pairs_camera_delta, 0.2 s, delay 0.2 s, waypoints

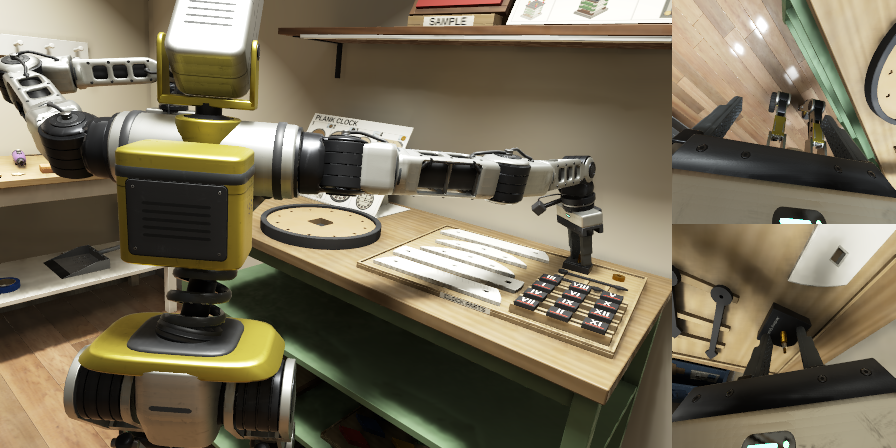R 568 76 1111, 20 93 30, -6 -29 95, 34. L -375 -142 1114, -8 95 29, 100 8 2, 110. Base. Camera 388, 8 -95 -29

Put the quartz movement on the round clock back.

R: position x=+0 y=+1 z=+1 rotation rx=+0.1 ry=-0.1 rz=+0.3 grip=-34 | L: position x=+0 y=+0 z=+0 | base forward=+0 left=+0 turn_left=+0.0
